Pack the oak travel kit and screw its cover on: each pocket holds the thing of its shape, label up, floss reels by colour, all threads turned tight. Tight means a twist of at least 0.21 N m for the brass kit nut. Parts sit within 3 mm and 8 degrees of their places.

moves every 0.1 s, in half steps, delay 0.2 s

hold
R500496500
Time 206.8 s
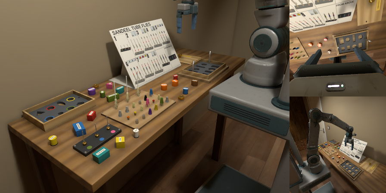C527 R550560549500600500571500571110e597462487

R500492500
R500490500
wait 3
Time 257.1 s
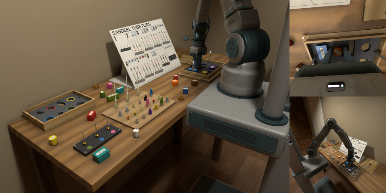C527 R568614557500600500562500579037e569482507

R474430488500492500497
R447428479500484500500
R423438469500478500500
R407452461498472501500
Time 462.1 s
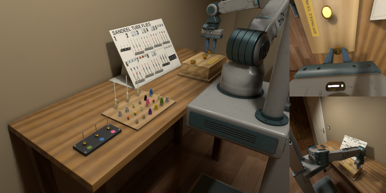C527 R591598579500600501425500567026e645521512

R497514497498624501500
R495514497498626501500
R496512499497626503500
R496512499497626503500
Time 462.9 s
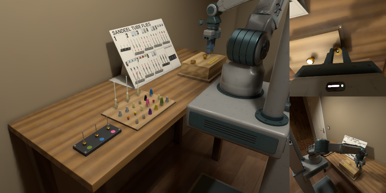C527 R591598579500600501578500562026e637507511

R498510501499626502500
R498510501499626502500
R498510501499626502500
R499510502499626502500e476486504
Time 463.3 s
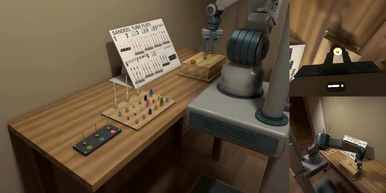C527 R591598579500600500595500470026e629499510

R499510502499626502500e493498504
R501508502499626502500e499502502
R501508502499626502500e501504504
R501508502498626501500e503506503
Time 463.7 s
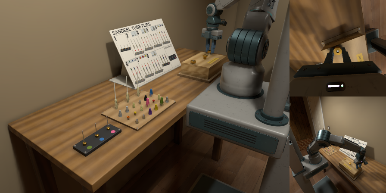C527 R591598579500600500548500412026e626496510

R501508502498626501500e495500504
R501508502498622501500e480488501
R501508502500606500500e473482501
R501508502500588500500e473484501
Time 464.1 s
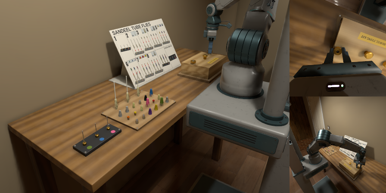C527 R591598579500600500454499411026e624495510

R500508500500578500510e453476502
R501508502500556500500e449474502
Re465484501
R500498500500506500500
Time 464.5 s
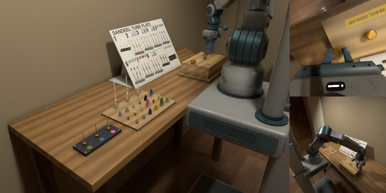C527 R591599579500600500417500444036e619492510

hold
R500500500500468500500
R500502500500422500500
R501502498500392500500e554530500
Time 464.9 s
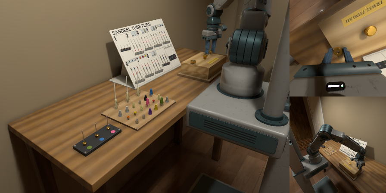C527 R591599579500600500414500448036e614490510

R500500500502384499500
R500500500502382499500
R498500501500382500500
R499502498500382500500
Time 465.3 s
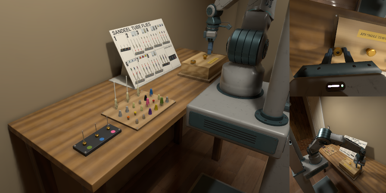C527 R591599579500600500482500402036e625496510

R500502500500382500500
R499502498500382500500
R498502501500384500500
R500502500502384499500
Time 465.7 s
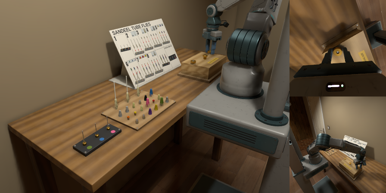C527 R591599579499600500552500415036e631501511

R500500500502382499500
R499500498502382499500
R500502500500382500500e519526503
R500502500500382500500
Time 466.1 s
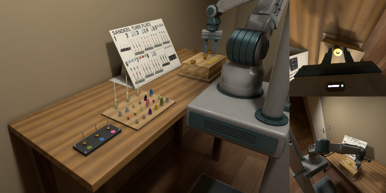C527 R591599579499600500598501480036e637508511

R500500500501382498500
R499502498502382499500
R499502498500384500500
R500502500500384500500
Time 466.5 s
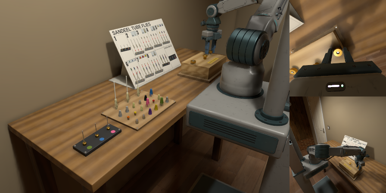C527 R591599579500600500581500559036e641513512

R498500501502382499500
R500500500502382499500
R499500498502382499500
R500500500502382499500e504512501
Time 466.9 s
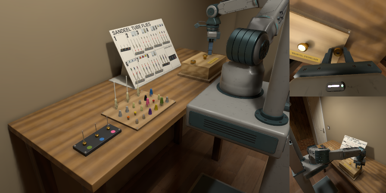C527 R591600579499600500512500599036e644519512

R500500500502382499500e498494499
R500500500502382499500
R500500500500384500500e498496501
R500502500500416500500e496490499
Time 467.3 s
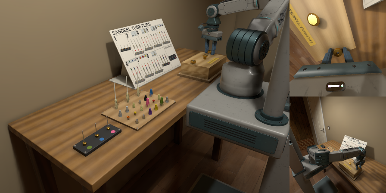C527 R591600579499600500428499569036e646522512

R498500501502460499500
R498500499
hold
hold
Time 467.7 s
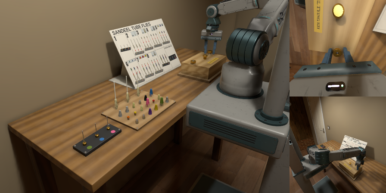C527 R590600579499600500407499537036e645521512

R502494499
R502488501500500500464
R502490501
hold
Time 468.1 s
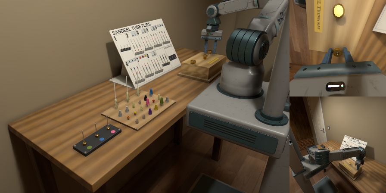C527 R591599579499600500407499537034e645521512

R500494500500500500500
R500494500500508500500
R501494502500550500500
R501494502498594501500
R501494502498620501500
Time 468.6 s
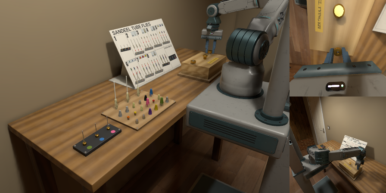C527 R591599579499600500408499539026e645520512

R500494500500626500500
R500492500499628498500
R502492499498628501500
R502492499498626501500
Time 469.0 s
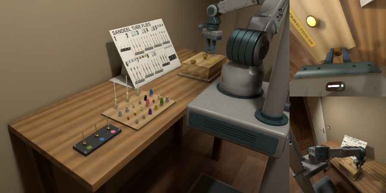C527 R591599579499600500458500591026e642514511

R502494499498626501500
R500494500498626501500
R500494500498628501500
R500492500498626501500
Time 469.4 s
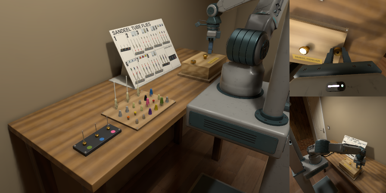C527 R591599579499600500544500590026e637507511

R500492500498626501500
R500492500498626501500
R500492500498624501500
R500494500500602500500e485484498
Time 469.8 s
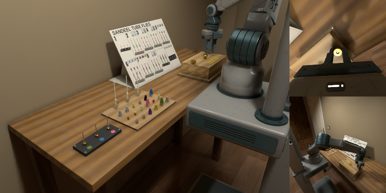C527 R591599579500600500599500511026e628498510

R500494500500572500500
R500494500501538502500
R500494500
R500494500500502500500
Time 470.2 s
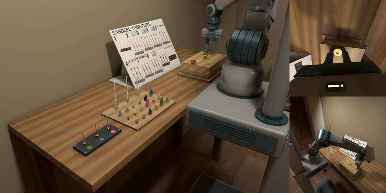C527 R591598579500600500586500450026e625496510

hold
hold
R500496500500500500510
hold
